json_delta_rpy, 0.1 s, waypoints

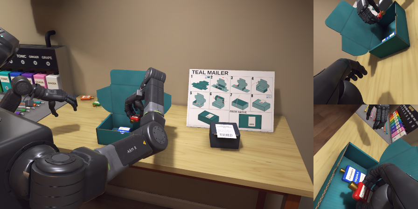R 590 26 122, 11 0 -99, -11 99 -1, 35, tips 15 21 124, 21 71 126, 4 71 126, -13 71 122, -28 67 110. L 455 337 129, 37 10 -92, -75 62 -23, 73, tips 15 -3 124, 21 -90 125, 4 -90 126, -13 -91 122, -28 -92 108. Base. Camera -177 -588 608, 77 50 -40, 54 -84 -2

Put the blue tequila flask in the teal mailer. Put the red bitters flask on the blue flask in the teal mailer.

{"right": {"position": {"x": -18.2, "y": 77.6, "z": -2.3}, "rotation": {"roll": 0.0, "pitch": -0.1, "yaw": 11.0}, "grip": 0.22, "thumb": {"thumb_x": 0.0, "thumb_y": 22.1, "thumb_z": -5.1}, "index": {"index_x": -0.9, "index_y": -12.3, "index_z": -2.9}, "middle": {"middle_x": -0.5, "middle_y": -6.7, "middle_z": -2.3}, "ring": {"ring_x": 0.9, "ring_y": -2.7, "ring_z": -0.3}, "little": {"little_x": 0.0, "little_y": -0.2, "little_z": 0.0}}, "left": {"position": {"x": -16.3, "y": 31.7, "z": 0.9}, "rotation": {"roll": -0.3, "pitch": -2.5, "yaw": 5.0}, "thumb": {"thumb_x": 0.1, "thumb_y": -0.1, "thumb_z": 0.0}, "middle": {"middle_x": -0.9, "middle_y": 0.0, "middle_z": 0.0}, "ring": {"ring_x": 0.0, "ring_y": -0.2, "ring_z": 0.0}, "little": {"little_x": 0.1, "little_y": 0.4, "little_z": 0.2}}, "base": {"forward": -0.6, "left": -0.9, "turn_left": 0.0}}
